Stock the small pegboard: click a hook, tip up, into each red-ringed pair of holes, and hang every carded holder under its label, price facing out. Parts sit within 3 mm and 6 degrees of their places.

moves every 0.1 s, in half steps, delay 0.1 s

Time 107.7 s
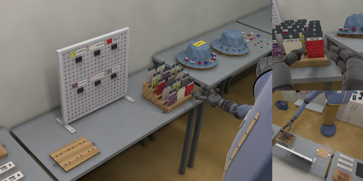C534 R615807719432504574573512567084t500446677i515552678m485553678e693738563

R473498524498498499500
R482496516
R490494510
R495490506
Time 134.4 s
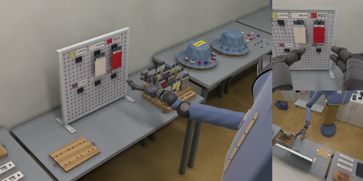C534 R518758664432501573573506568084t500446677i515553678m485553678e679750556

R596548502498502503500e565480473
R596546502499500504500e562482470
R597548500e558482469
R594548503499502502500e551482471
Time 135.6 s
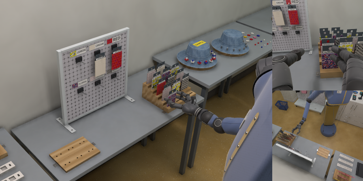C534 R574796678432500573573512568084t500446677i515553678m485553678e701743546

R533536529
R522524520
R513514510
R505504504
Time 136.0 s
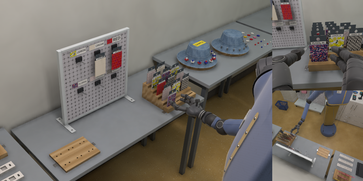C534 R580804685432500573573512568085t500446677i515553678m485553678e698744547

hold
hold
R501496498
hold
hold
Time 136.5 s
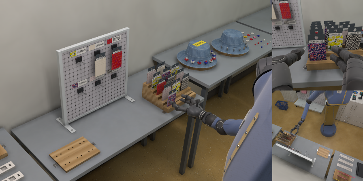C534 R580804685432500574573512567085t500446677i515553678m485553678e698744547

hold
hold
hold
R497496498
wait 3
R493498505
R487500510
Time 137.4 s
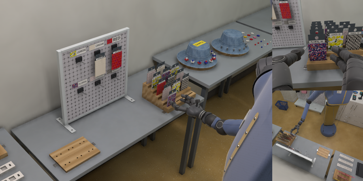C534 R580805685432500574573512567085t500446677i515553678m485553678e697745548

R482500516
R479500519
R475496521
R479496519
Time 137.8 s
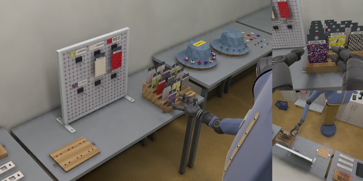C534 R576805689432500573573512567085t500446677i515553678m485553678e692746551

R486498514
R489496507
R496496502e490498513
hold
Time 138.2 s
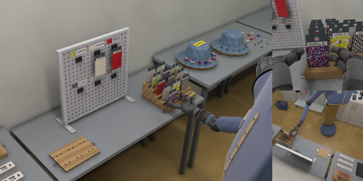C534 R572805693432500573573512567085t500446677i515553678m485553678e690746553

hold
hold
hold
R502496497
R505496497
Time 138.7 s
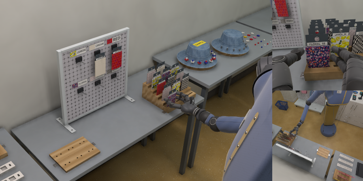C534 R573805693432500574573512567085t500446677i515553678m485553678e690746553

hold
hold
Rt500504500i500496500m500496500
Rt500505500i500495500m500495500
Ri500495500m500495500
